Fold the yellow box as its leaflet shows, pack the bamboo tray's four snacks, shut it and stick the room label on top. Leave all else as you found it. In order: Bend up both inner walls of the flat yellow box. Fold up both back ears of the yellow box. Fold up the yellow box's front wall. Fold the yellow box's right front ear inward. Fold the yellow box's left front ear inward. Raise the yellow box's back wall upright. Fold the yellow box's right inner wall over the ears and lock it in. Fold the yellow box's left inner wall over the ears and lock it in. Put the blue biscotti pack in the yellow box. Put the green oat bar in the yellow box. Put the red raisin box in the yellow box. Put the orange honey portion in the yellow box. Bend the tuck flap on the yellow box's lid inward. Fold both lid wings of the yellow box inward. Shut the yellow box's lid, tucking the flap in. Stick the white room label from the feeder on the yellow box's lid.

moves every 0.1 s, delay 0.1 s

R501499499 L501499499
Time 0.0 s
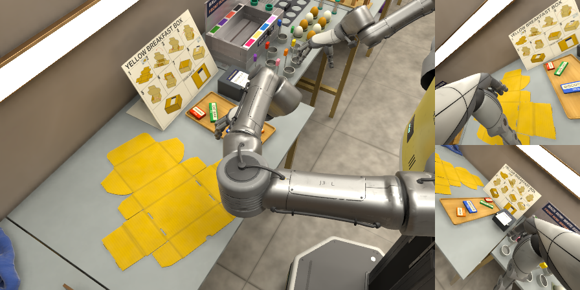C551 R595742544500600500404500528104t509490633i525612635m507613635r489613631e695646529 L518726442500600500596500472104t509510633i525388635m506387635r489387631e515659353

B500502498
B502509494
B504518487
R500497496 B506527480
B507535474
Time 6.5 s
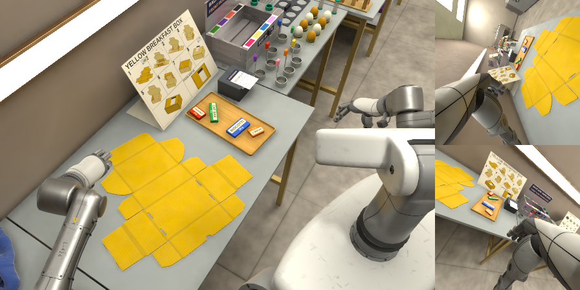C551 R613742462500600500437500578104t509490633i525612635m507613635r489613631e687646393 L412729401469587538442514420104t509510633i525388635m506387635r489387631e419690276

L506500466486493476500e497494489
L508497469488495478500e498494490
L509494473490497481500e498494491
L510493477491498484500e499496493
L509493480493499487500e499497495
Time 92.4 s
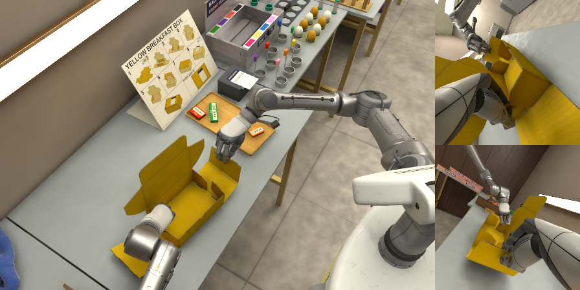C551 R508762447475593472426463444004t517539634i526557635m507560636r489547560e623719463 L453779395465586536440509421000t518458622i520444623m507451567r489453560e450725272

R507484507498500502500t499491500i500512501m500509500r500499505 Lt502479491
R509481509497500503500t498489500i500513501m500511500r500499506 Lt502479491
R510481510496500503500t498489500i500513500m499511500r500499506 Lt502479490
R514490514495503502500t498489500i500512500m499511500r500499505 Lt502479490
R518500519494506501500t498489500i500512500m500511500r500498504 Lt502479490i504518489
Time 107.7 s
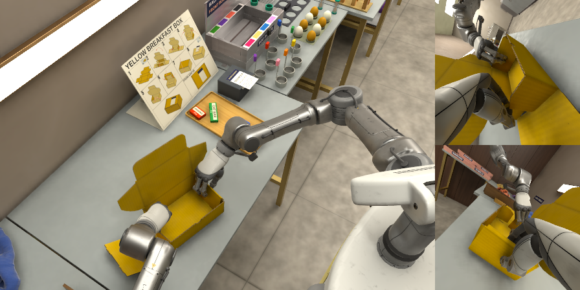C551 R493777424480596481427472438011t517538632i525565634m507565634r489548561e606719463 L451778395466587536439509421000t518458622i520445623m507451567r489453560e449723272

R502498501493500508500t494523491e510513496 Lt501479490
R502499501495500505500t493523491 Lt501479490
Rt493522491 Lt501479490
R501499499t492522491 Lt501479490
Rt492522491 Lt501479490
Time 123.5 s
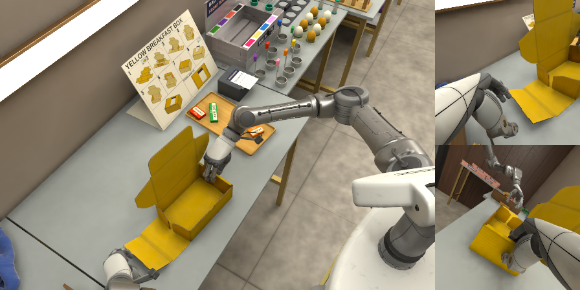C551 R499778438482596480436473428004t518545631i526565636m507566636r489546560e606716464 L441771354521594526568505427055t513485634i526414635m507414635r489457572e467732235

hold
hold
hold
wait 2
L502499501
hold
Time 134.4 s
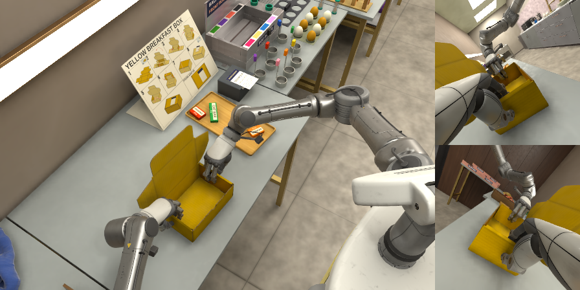C551 R499778438482596480436473428004t518544631i526564635m507565636r489546560e606716464 L466777395521594527445534424011t517459632i526432636m507431636r489454561e452731278

Rt498510497i498492497m500492496 Lt499481492
Rt498510497 L500498499502500498500t499481493
Rt498510496 Lt499481493
Rt498510496 Lt499481493
Rt498510496 Lt499481493
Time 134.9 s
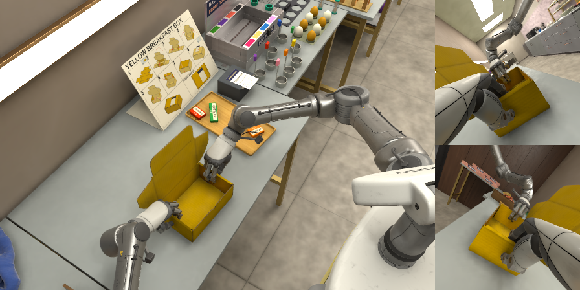C551 R499778438482596480436473428004t518544631i525564635m507566635r489546560e606716464 L466777395525592531446540426011t517459632i526432636m507432636r489454561e453733278

Rt498510496 L501499500498500502500t499489496i498509497m499509496
Rt498510496 L503500503492500506500t500499500i500501500m500501500e491484511
Rt498510496 L504500504488500510500t500501500i500499500m500499500
Rt498510496 L505499505487500511500
Rt498510497 L504500504487499511500t500499499i500499500m500499500
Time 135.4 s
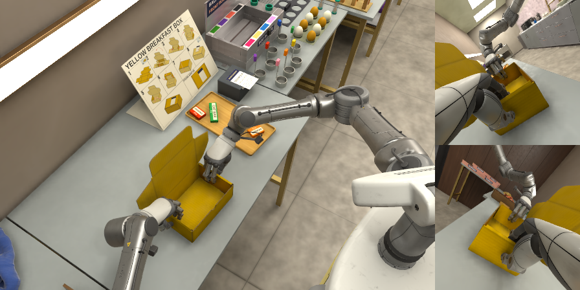C551 R499778438482596480436473428004t518544631i525564635m507566635r489546560e606716464 L466777396514597518443522421017t516463633i526431636m507430636r489454561e449725283

Rt498510497 L503500504488499510500t500499499i500499500m500499500
Rt498510496 L502500503490500508500i500498500m500498500
Rt498510496 Li500498500m500498500
Rt498510496
Rt498510496 Lt501496499
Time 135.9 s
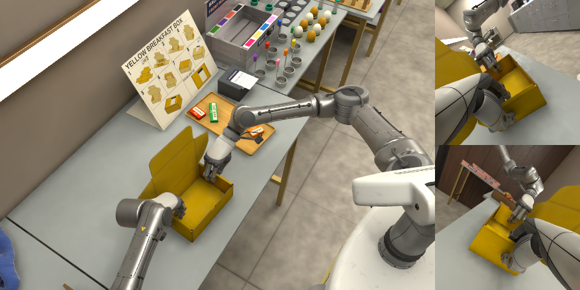C551 R499778438482596480436473428004t518544631i525564635m507566635r489546560e606716464 L466777397503600504441505419021t516465633i526428636m507427636r489454561e447721289

Rt498510496 L501500500
Rt498510496i499492497 L501500500501500499500t500495499i499506498m499506498r500503510
Rt498510496 L500500499504500497500t501485496i498512497m499511496r500502507
Rt498510496 L499500498507500495500t502474490i498517495m499516494r500501503
Rt498510496 L499500498508500494500t502474490i498513496m500512495r500500497
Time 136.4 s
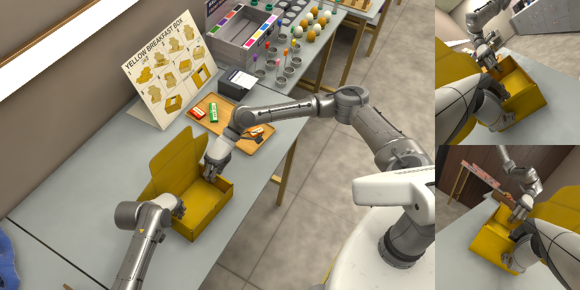C551 R499778438482596480436473428004t518544631i525564635m507566635r489546560e606716464 L466777396507599509442512420014t516463632i525433635m507432634r489456567e448723286

Rt498510496m499492497 L499499498508500494500t502475490i498513496m500512495r500500497
Rt498510496 L499499498507500493500t502476490r500499497
Rt498510496 L499498499507500494500t501477491r500499497
Rt498510496 L499499499507500495500t501478491i498514495m499513494
Rt498510496 L499499498507500495500t501478491r500499498
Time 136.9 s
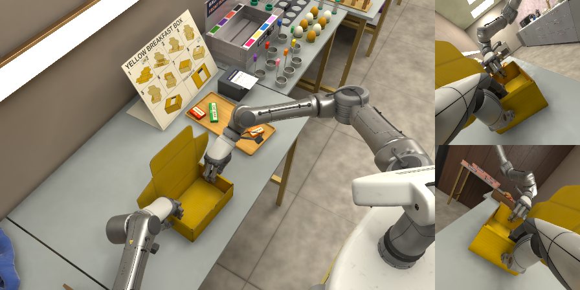C551 R499778438482596480436473428005t518544631i525564635m507566636r489546560e607716464 L466777396517596523444529423012t517460632i526432635m508432635r489455562e450727281

Rt498510496 L499499498506500495500t501478491r500499498
Rt498510496i499493498 L499499499505500495500t501479492r500499498
Rt498510496 L499498499504500496500t501479492
Rt498510496 L500498498503500497500t500479492
Rt498510496 L500499498503500497500t500479492
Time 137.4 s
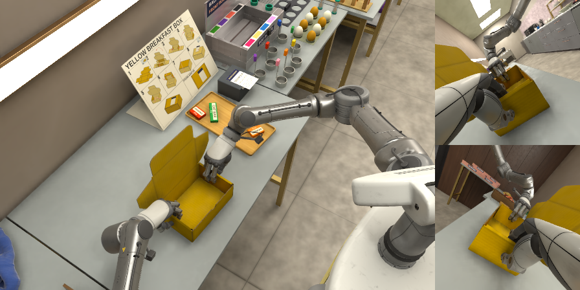C551 R499778438482596480436473428005t518544631i526565635m507566636r489546560e607716464 L466777396523593529445537425012t517460632i526432635m508432635r489454560e452730278

Rt498510496 L499500498503499497500t500479491
Rt498510496 Lt500479491
Rt498510496 L500498499t500480492
Rt498510496 Lt500480492m498514493
Rt498510496 Lt500480492
Rt498510496 L500499500498500501500t500480492
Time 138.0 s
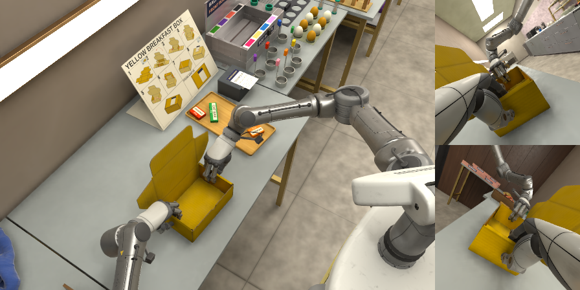C551 R499778438482596480436473428005t518545631i526565635m507566636r489546560e606716464 L466777395525592531447540425012t517459632i526432636m507431636r489454561e452732277

Rt498510496 L501499501493500505500t499481492i498514495
Rt498510496 L502499502489500509500t499481493e489478514
Rt498510496 L503499503488500510500t499482493i498513495m500513494
Rt498510496 L503499502490500508500t499482493m500511495
Rt498510496i498492497 L502499501494500505500t499481492i498511496
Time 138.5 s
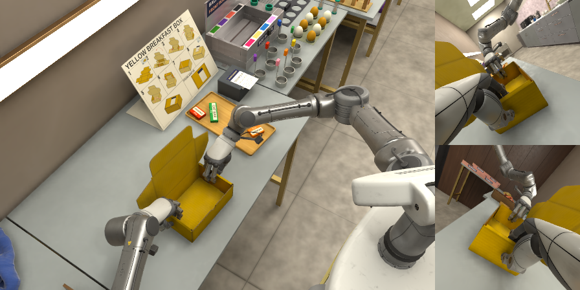C551 R499778438482596480436473428005t518545631i526565635m507566636r489546560e606716464 L466777396513598517443521421010t517460632i525434635m507434635r489454560e448723283

Rt498510496 Lt499479492i498512496m499512495
Rt498510496 Lt499479491
Rt498510496 Lt499479491
Rt498510496 Lt499479491
Rt498510496 Lt498479492
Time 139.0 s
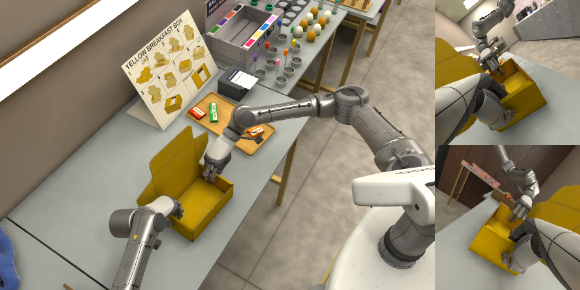C551 R499778438482596480436473428004t518545631i525565635m507566636r489546560e606716464 L466777396510599513442517420008t517459632i525435635m507435634r489454560e448723284

Rt498510496 Lt498480492
Rt498510496 L501499501498500501500t498478491i498512496
Rt498510496 L501499501494500505500t498477490
Rt498510496 L501499502493499506500t498476490i498513496m500512495
Rt498510496i499493498 L501499502496499504500t498476490m500512495
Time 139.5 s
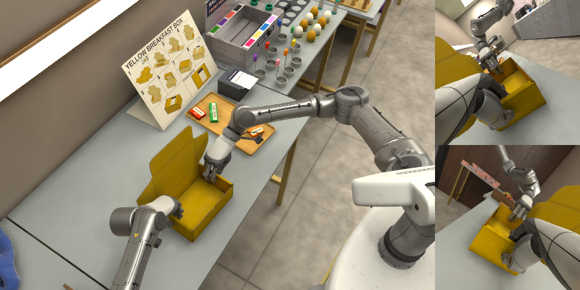C551 R499778438482596480436473428005t518544631i525565635m507566636r489546560e606716464 L466777396506599508441510420007t517459632i525436635m506435634r489454560e447720287

Rt498510496 L501499501t498476490
Rt498510496 Lt498476490
Rt497510496 L501499500500500500500t498477490
Rt497510496 Lt497477490
Rt497510496 Lt497477490
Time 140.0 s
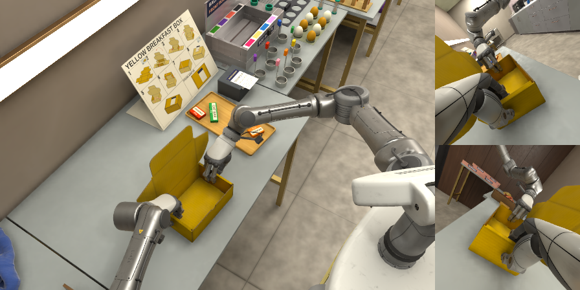C551 R499778438482596480436473428005t518544631i525565635m507566636r489546560e606716464 L466777396504600506442507419005t517458632i525437635m508436635r489454560e447720287

Rt497510496 Lt497477490
Rt497510496 L501500500501500499500t496480491i499510496m499510495
Rt497510496 L501503500504500497500t496482493i499509497m499509496
Rt497510496 L500505499506500495500t495484493i499508497m499508496
Rt497510496 L499507498507500495500t495485494i499507498m499507497
Rt497510496 L499510499506500496500t495486494
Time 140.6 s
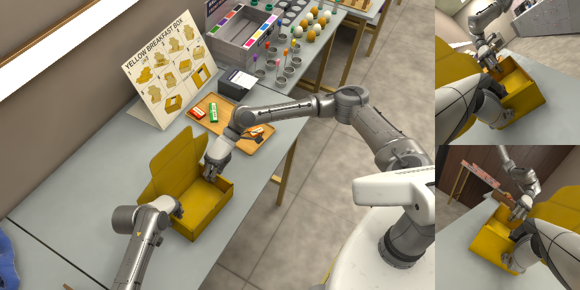C551 R499778438482596480436473428005t518544631i525565635m507566636r489546560e606716464 L466778396509599511442514420005t517458632i526437635m507436634r489454560e448723284

Rt497510496 L500512499504500497500t494487495i499506498m499506497
Rt497510496 L500513499501500497500t501487496i498508497m499507497
Rt497510496 Lt501487496
Rt497510496 Lt501487496
Rt497510496 Lt501487496
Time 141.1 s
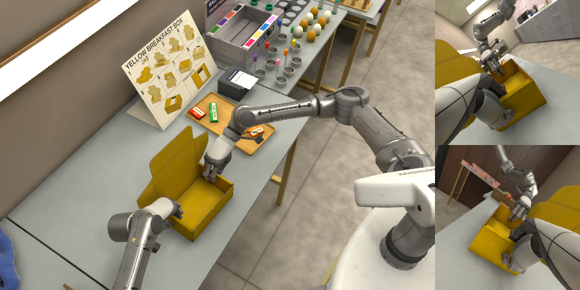C551 R499778438482596480436473428005t518544631i525565635m507566636r489546560e606716464 L466778396512598517442520421004t517458632i525438635m507437634r489453561e449724283

Rt497510496 Lt501487496
Rt497510496 Lt501487496
Rt497510496 Lt501487496
Rt497510496 L500514500t500489496i499506497m499505497
Rt497510496 L500517500t500489497i499506498
Rt497510496 L500518499t500490497
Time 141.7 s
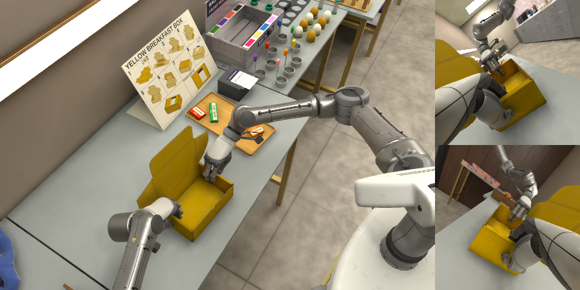C551 R499778438482596480436473428005t518544631i525565635m507566636r489546560e606716464 L466778396511598517442520421004t517458632i525438634m507437634r489453561e449724283

Rt497510496 L500518499t500490497m500504498
Rt497510496 Lt500491497i499505498
Rt497510496 Lt500491497
Rt497510496 Lt500491498
Rt497510496 Lt500491498
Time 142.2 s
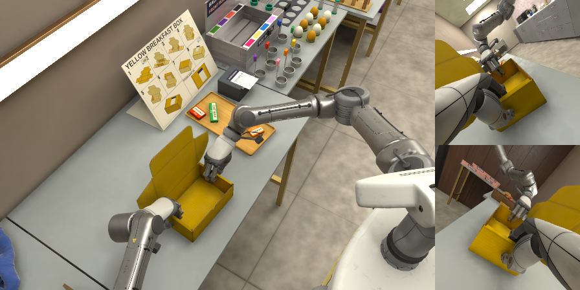C551 R499778438482596480436473428005t518544631i525565635m507566636r489546560e606716464 L466778396511598518441520422004t517458631i526438634m507438634r489453560e449725283

Rt497510496 Lt500491498i499504499
Rt497510496 L500516499499499497500t500491498
Rt497510496 L500512499t500490498
Rt497510496 L499508499500499496500t500490497
Rt497510496 L499506499500499496500t500490497
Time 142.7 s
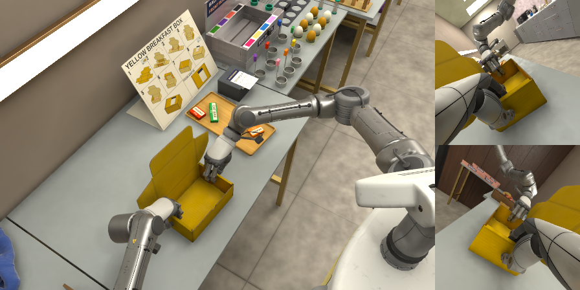C551 R499778438482596480436473428005t518544631i525565635m507566636r489546560e606716464 L466778396511598518442521422005t517459632i525438634m507438634r489453561e449725283

Rt497510496 L500504500500499496500t500490497
Rt496510496 Lt500490497
Rt496510496 L500505500500499498500t500490497
Rt496510496 Lt500490497
Rt496510496 Lt500490497
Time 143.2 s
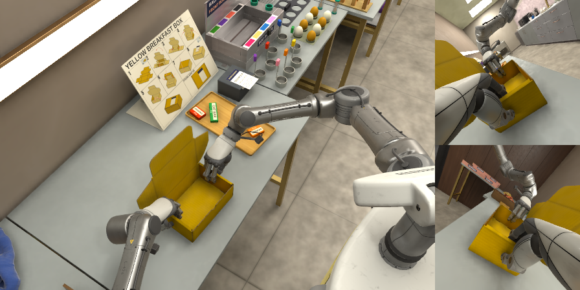C551 R499778438482596480436473428005t518544631i525565635m507566636r489546560e606716464 L466778396514597519442523422005t517459633i525438634m507438634r489453561e449725282

Rt496510496 Lt500490497
Rt496510496 Lt500490497
Rt496510496 Lt501484494i499507497m500506497
Rt496510496 L500506500499499500500t502481493i498508497m499508497
Rt496510496 L500508500497499501500t502480492i498509496m499509496
Rt496510496 L501510500494499503500t502480492i498509497
Rt496510496 L501512501492499504500t502480492
Rt496510496 L501514501491500505500t502481492
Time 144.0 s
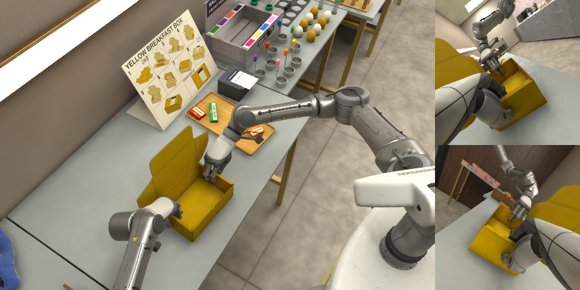C551 R499778438482596480436473428005t518544631i525565635m507566636r489546560e606716464 L465778396508599513442516420004t517458632i525439634m506438634r489453559e448723284

Rt496510496 L501514501491500505500t502481492
Rt496510496 L501514500t502481492
Rt496510496 Lt502481492
Rt496510496 Lt502481493
Rt496510496 Lt502481493
Rt496510496 Lt502481493
Rt496510496 Lt502481493
Rt496510496 L500513499499499499500t501486496i499507498m500506498r500500501
Rt496510496 L499512499501499498500t500490497i499505498m500504499
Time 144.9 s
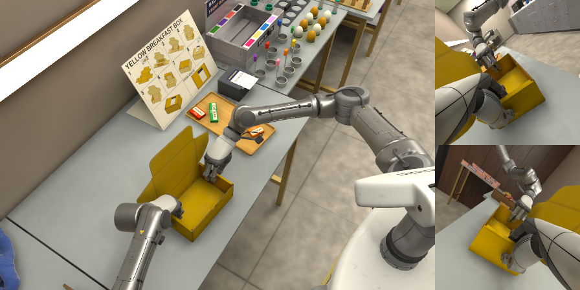C551 R499778438482596480436473428005t518544631i525565635m507566636r489546560e606716464 L466778396503600507441508420004t517458632i525439634m506438633r489453559e448721287

Rt496510496 L499512499501500497500t500493498i500503499m500502499
Rt496510496 Lt500495499i500502499m500501500
Rt496510496 Lt500497500i500501500
Rt496510496 Lt500497500m500500501
Rt496510496 Lt500497499r500501502
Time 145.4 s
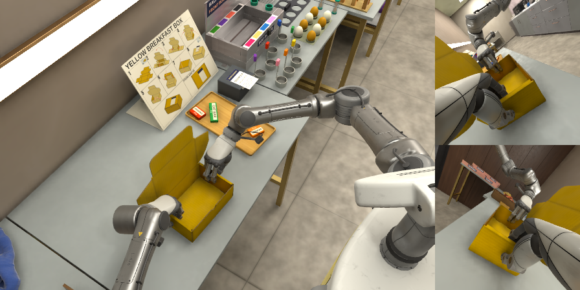C551 R499778438482596480436473428005t518544631i525565635m507566636r489546560e606716464 L466779396505599509441510420006t517461634i525438635m506438634r489453559e448722287

Rt496510496 Lt500497499i499500500r500501503
Rt496510496 Lt500498499r500501504
Rt496510496 Lt500498500
Rt495510496 Lt500498500i501500500r500501505
Rt495510496 Lt500498500i501501500
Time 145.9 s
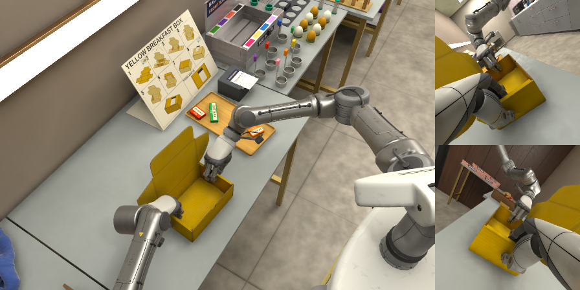C551 R499778438482596480436473428005t518544631i525565635m507566636r489546560e606716464 L465779396504599510441510420007t517461634i525438635m506437635r489454560e448722286

R501507498t497506498i500496499m500495498 L500508498t500499500i500501500r500500502
R501503498t500501500i500499500m500499500 L500504498t500500499i499500500r500499500
R501500498t500499500i500501500m500501500 L500501498t500501500m500499500r500499499
R501498498 L500498499t500501500i499499500
R500496497502500497500t500499500i500501500m500501500 L501496499497500500500t500501500i500498500m500498500
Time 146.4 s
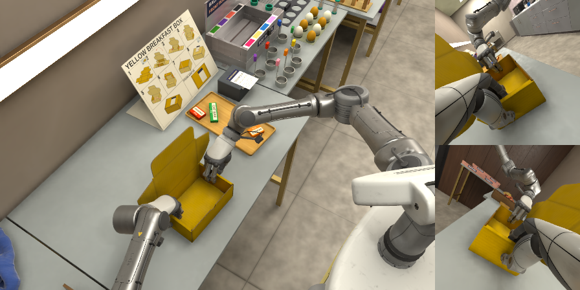C551 R499778438483596480436474428008t518543632i525566636m507568636r489546560e606716464 L465779396505599508441510420009t516462634i524437635m506436635r489453560e448722286

R498495494505500495500t500499500i500501500m500501500 L502495500494500503500t500501500
R497495493507500495500t499496500i499505500m500504500 L503496500494500505500t499504500i500495500m500495500e497489513
Rt498488501i500507499m500506499r500498505 L502497500t499509500i500492500m500492500r500502505
Rt497485502i500506500r500499506 L501499499499500501500t498509500i501492500m500492500r500503507
Rt498489502r500499506 Lt499506500r500502508
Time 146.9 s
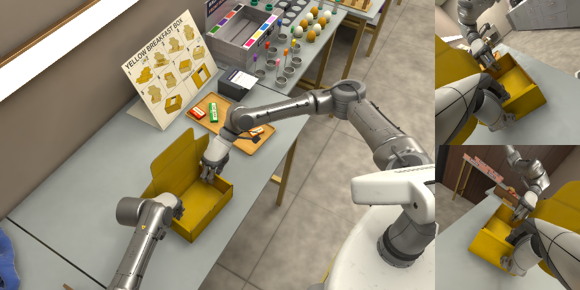C551 R499777437489598487435483426024t516532633i525573635m507573635r489545564e604712465 L465777396501600502441502419025t515470634i525429635m506428635r489455564e447718289

Rt499496501r500499506 Lr500501506
Li500499500r500500504
Rr500499504 Lr500500503
R501501499 L502500499
hold
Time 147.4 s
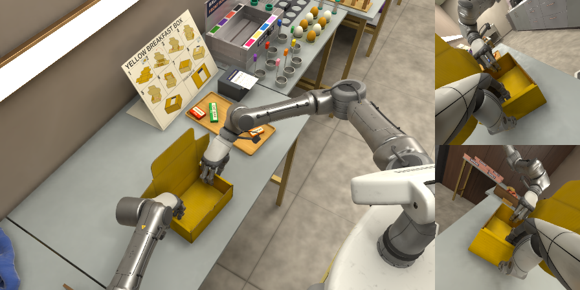C551 R499777437489598486435482426030t515528634i525574636m507574635r489544571e604712465 L466777396501600502441502419030t515473634i525427635m506426635r489456571e447718289

hold
hold
R501490499t499496500i500503500m500503500 L501490499
R502479499t499493500i500507500m500507500 L501479499
R503468500t498490500i500510500m500510500 L500468497
R506464500500501499500t498489500i500511500m500511500e503480505 L500465493500499500500
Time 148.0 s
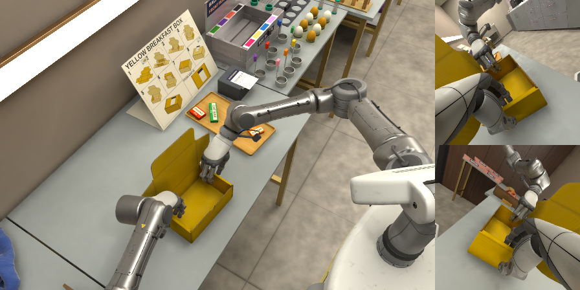C551 R499772437489598487435483426039t514523634i525578636m507578635r489544571e605708466 L466772396501600502441502419030t515473634i525427635m506426635r489456571e445715289

R511469503500508499500t499491500i500508500m500509500e514477506 L498467483501493497500
R517479505500515498500 L494474473502488494500
R520486507500518498500 L488484467503485493500
R521488509500518498500 L483490467504484493500
R521492514500519498500 L479496467504484493500
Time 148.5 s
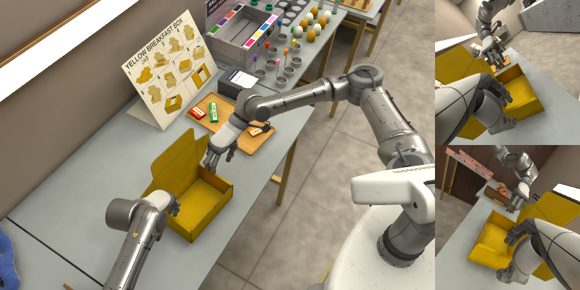C551 R506759440489599489420485441059t512513634i525588636m507589635r489544571e618697468 L463758385507600506456509410030t515473634i525427635m506426635r489456571e445709270

R521496518500519498500 L477498467503484492500
R521498521500519498500 L477499467503484492500
R521499522500519498500 L478499467503485493500
R519500522500519498500 L478499466503485493500e511486461
R517501523500519498500 L478498466503484493500
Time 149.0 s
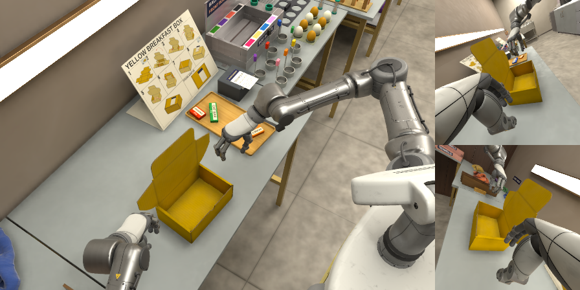C551 R517758451490599493405488472059t512513634i525588636m507589635r489544571e633693467 L451757368517597516485519403030t515473634i525427635m506426635r489456571e450704248

R513502524500519497500 L477498466503484493500
R510503526500519497500 L479499469503485494500
R506504526501519498500 L487500480502491496500
R504505527501519498500
R501506528501519498500
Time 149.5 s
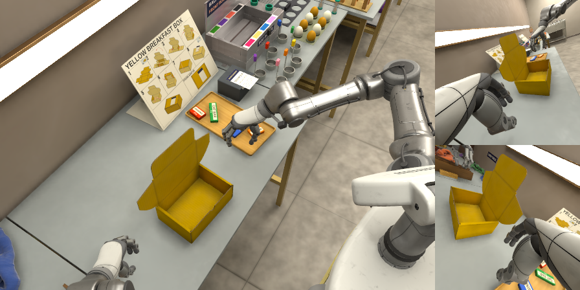C551 R522759464492600496400492506059t512513634i525588636m507589635r489544571e638695466 L442757355523594525509524403030t515473634i525427635m506426635r489456571e455698235

R498507528501519498500 L501499501
R496507528501519498500e489512501
R496508528501519498500
R496508526501518498500
R497509524500518498500
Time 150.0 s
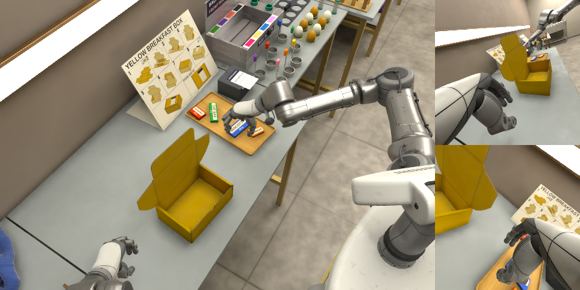C551 R520763479495600499408496539059t512513634i525588636m507589635r489544571e634702466 L442757355522594525509524403030t515473634i525427635m506426635r489456571e455698235

R496512520500519498500
R496515516501519497500
R496519510501519497500
R497520505501518498500
R499513501501512499500
